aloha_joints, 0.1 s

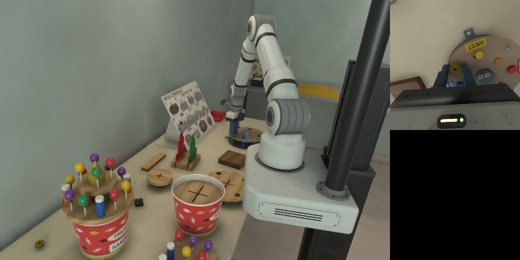R joints 70 47 105 -1 28 -41, 238 -497 68, 0 -1 -100, -48 -88 1, 30. Torso joints 541. Base. Camera 196 877 642, 17 -91 -39, -98 -20 4
[1.225, 0.814, 1.828, -0.009, 0.495, -0.717, 0.27, 0.541, 0.000, 0.000, 0.000]

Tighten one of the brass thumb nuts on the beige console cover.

[1.225, 0.815, 1.826, -0.006, 0.499, -1.217, 0.27, 0.541, 0.000, 0.000, 0.000]
